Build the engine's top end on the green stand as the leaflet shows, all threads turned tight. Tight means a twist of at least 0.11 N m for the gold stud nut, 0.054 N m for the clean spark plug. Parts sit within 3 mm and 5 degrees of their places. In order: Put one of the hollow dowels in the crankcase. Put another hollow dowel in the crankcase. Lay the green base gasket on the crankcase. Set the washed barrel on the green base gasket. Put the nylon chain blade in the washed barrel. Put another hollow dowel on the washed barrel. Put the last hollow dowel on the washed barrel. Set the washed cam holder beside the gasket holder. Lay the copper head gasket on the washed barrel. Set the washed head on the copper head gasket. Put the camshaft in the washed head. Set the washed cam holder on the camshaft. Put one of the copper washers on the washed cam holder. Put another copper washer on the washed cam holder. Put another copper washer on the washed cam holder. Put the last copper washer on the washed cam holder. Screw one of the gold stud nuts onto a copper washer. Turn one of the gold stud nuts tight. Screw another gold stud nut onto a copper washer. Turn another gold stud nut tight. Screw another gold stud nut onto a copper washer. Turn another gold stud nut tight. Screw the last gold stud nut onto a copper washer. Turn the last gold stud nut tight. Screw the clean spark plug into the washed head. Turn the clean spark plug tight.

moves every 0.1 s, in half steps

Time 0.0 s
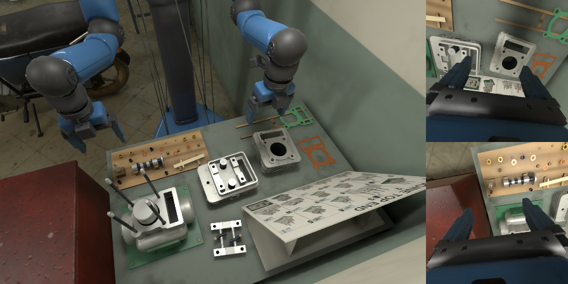C557 R421626328500600500594500533094e417591404 L537626351500600500594500533094e524586428

hold
B502498497
B508494490
B516488480
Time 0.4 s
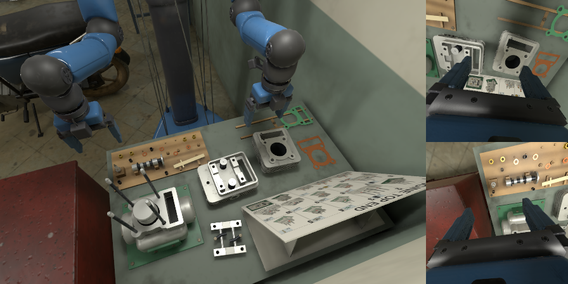C557 R418625327500600499595500531094e416591403 L534626348500600500595500531094e523586425

B522482472
B526478467
B528477464
B528477464
